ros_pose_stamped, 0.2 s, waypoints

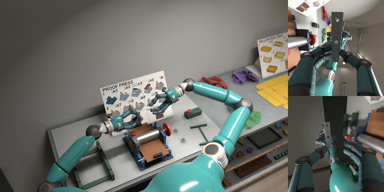R 460 -150 280, 5 96 -27, 1 -27 -96, 40, tips 0 -29 145, 12 28 147, -12 28 147. L 444 -43 287, 1 -100 -8, -1 -8 100, 16, tips 0 16 144, 12 -17 145, -12 -17 145. Base. Camera -372 443 1177, 65 -42 -63, -54 -84 0
right_pose: {position: {x: 0.4601, y: -0.1499, z: 0.2798}, orientation: {x: -0.796, y: 0.014, z: -0.023, w: 0.604}}
right_gripper: {position: 0.0395}
right_thumb: {thumb_x: 0.0000, thumb_y: -0.0290, thumb_z: 0.1454}
right_index: {index_x: 0.0115, index_y: 0.0277, index_z: 0.1467}
right_middle: {middle_x: -0.0115, middle_y: 0.0275, middle_z: 0.1468}
left_pose: {position: {x: 0.4437, y: -0.0431, z: 0.2873}, orientation: {x: 0.734, y: -0.001, z: 0.006, w: 0.679}}
left_gripper: {position: 0.0157}
left_thumb: {thumb_x: 0.0000, thumb_y: 0.0159, thumb_z: 0.1438}
left_index: {index_x: 0.0115, index_y: -0.0170, index_z: 0.1455}
left_middle: {middle_x: -0.0115, middle_y: -0.0169, middle_z: 0.1454}
base: {forward: 0.0000, left: 0.0000, turn_left: 0.000}

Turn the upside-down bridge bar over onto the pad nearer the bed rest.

right_pose: {position: {x: 0.4795, y: -0.0981, z: 0.2898}, orientation: {x: -0.717, y: 0.015, z: -0.022, w: 0.697}}
right_gripper: {position: 0.0396}
right_thumb: {thumb_x: 0.0000, thumb_y: -0.0284, thumb_z: 0.1457}
right_index: {index_x: 0.0115, index_y: 0.0276, index_z: 0.1470}
right_middle: {middle_x: -0.0115, middle_y: 0.0278, middle_z: 0.1468}
left_pose: {position: {x: 0.4453, y: -0.0369, z: 0.2893}, orientation: {x: 0.708, y: 0.003, z: 0.002, w: 0.706}}
left_gripper: {position: 0.0017}
left_thumb: {thumb_x: 0.0000, thumb_y: -0.0076, thumb_z: 0.1319}
left_index: {index_x: 0.0115, index_y: 0.0023, index_z: 0.1372}
left_middle: {middle_x: -0.0115, middle_y: 0.0035, middle_z: 0.1368}
base: {forward: -0.0001, left: -0.0003, turn_left: 0.000}
